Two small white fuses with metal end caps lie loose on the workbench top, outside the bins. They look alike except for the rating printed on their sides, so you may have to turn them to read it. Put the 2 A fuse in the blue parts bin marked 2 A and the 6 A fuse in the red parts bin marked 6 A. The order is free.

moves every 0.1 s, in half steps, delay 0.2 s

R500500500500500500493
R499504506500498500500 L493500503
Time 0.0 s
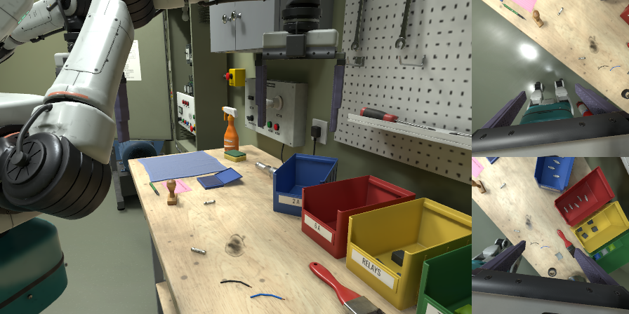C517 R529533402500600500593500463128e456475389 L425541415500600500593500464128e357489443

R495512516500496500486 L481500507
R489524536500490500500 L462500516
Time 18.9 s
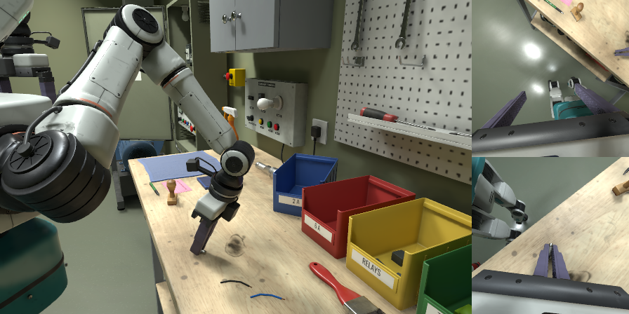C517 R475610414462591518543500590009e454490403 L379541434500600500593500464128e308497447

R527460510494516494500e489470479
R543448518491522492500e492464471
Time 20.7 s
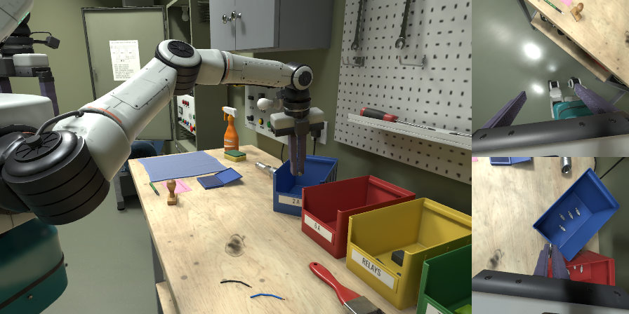C517 R546575459511598518599487511009e475507406 L378541434500600500593500464128e308497447

R523492517
R509496508
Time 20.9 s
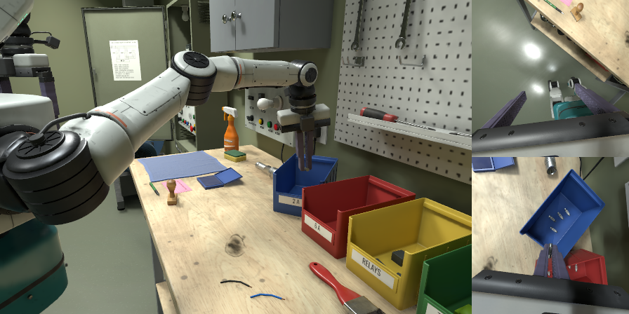C517 R550574462514597518599485504009e480510405 L379541434500600500593500464128e308497447

R502498504501502498500
hold
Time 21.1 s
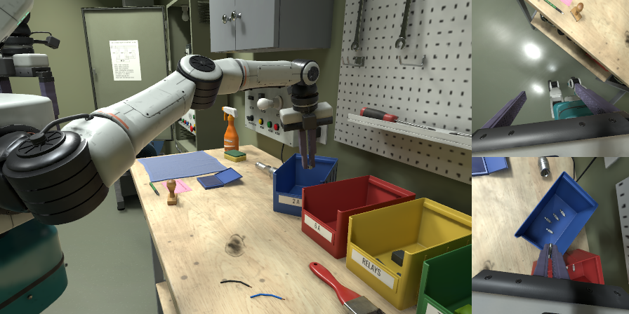C517 R552573463514597519599485503009e482511405 L378541434500600500593500464128e308497447

hold
hold
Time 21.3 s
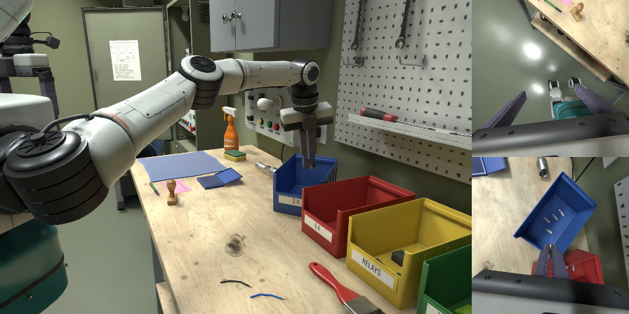C517 R551574463515597519599484503009e481511405 L379541434500600500593500464128e308497447

R495512504503502502500
R488526511507504504500
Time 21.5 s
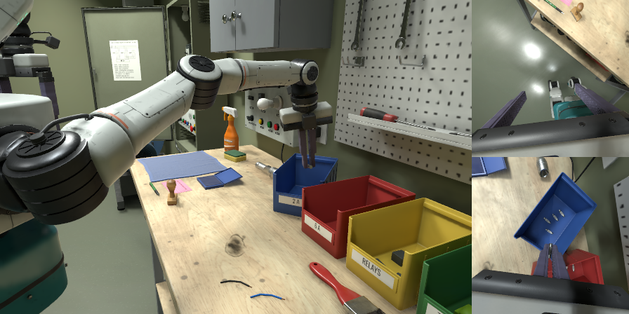C517 R551573463515597519599484503009e481511405 L378541434500600500593500464128e308497447

R477548521510510506500
R469570528514514508500e474508515
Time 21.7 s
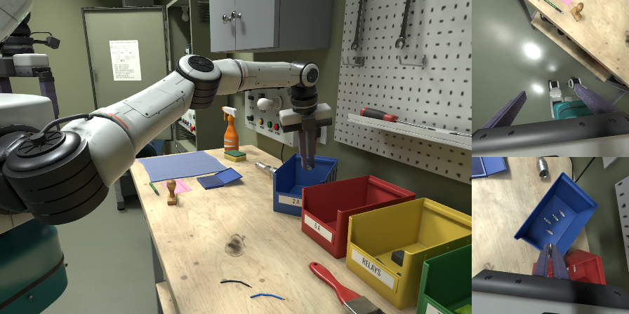C517 R550576464514597521599486501009e480511406 L379541434500600500593500464128e308497447

R466586531514514508500
R472590530514512508500
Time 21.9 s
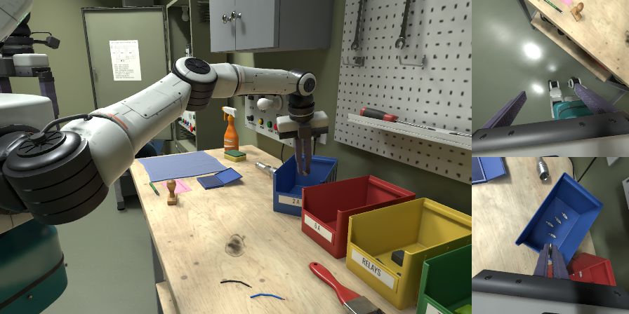C517 R547584467512596525599489495009e477512407 L378541434500600500593500464128e308497447

R481584523510510506500
R488572519505506503500
